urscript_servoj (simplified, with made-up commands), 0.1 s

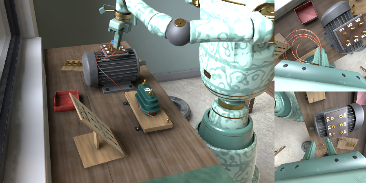R joints 108 69 -84 118 144 -126 5, 416 -323 310, 0 0 -100, 100 0 0, 34. L joints 92 -13 -68 60 105 -117 -116, 530 -140 274, 16 -15 -98, -69 -73 0, 2. Torso joints 294. Base. Camera 789 1015 716, -25 -83 -49, -96 29 0
right: servoj([1.8841, 1.2000, -1.4636, 2.0640, 2.5185, -2.2033, 0.0950])
right: rq_move(176)
left: servoj([1.5973, -0.2338, -1.1886, 1.0554, 1.8254, -2.0402, -2.0178])
left: rq_move(251)
set_torso([0.294])
set_base([0.000, 0.000, 0.0000])

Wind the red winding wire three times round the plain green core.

left: servoj([1.5796, -0.2436, -1.2400, 1.1908, 1.8888, -2.0815, -1.8692])
left: rq_move(250)
set_base([0.000, 0.000, -0.0002])
